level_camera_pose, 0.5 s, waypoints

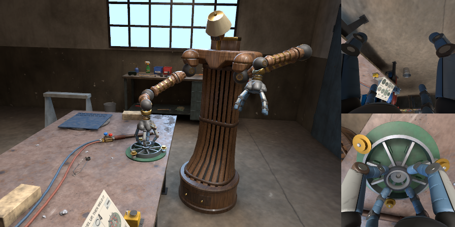R -158 738 1583, 0 100 0, -100 0 9, 72, tips 0 -46 178, 45 -1 178, 0 45 178, -46 0 178. L 498 409 1366, -15 95 -29, 94 23 26, 195, tips 0 110 179, 110 0 179, 0 -110 179, -110 0 179. Base. Camera 1571, 1 31 95, 100 -3 0
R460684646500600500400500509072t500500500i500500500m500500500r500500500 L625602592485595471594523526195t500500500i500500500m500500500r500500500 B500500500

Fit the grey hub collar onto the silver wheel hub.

R460685646500600500400500509057t500512496i484500495m500484495r517499494 L624602592485595471594523526195 B501500500
